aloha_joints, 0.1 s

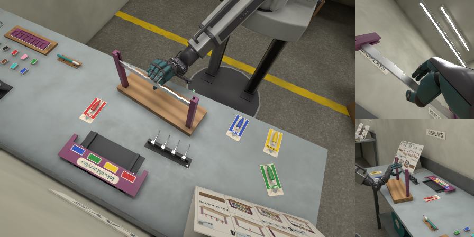R joints 27 56 59 -20 76 17, 647 -192 188, 100 -7 1, -1 6 100, 37, tips 15 21 122, 21 73 123, 4 72 123, -13 73 120, -28 72 108. Torso joints 699. Base. Camera 1036 84 820, -42 -19 -89, -49 87 5
[0.464, 0.972, 0.059, -0.351, 1.318, 0.296, 0.39, 0.015, 0.021, 0.122, 0.021, 0.073, 0.123, 0.004, 0.072, 0.123, -0.013, 0.073, 0.120, -0.028, 0.072, 0.108, 0.699, 0.000, 0.000, 0.000]

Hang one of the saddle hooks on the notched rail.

[0.464, 0.972, 0.059, -0.351, 1.318, 0.296, 0.39, 0.015, 0.022, 0.122, 0.021, 0.073, 0.123, 0.004, 0.073, 0.123, -0.013, 0.073, 0.120, -0.028, 0.075, 0.108, 0.699, 0.000, 0.000, 0.000]
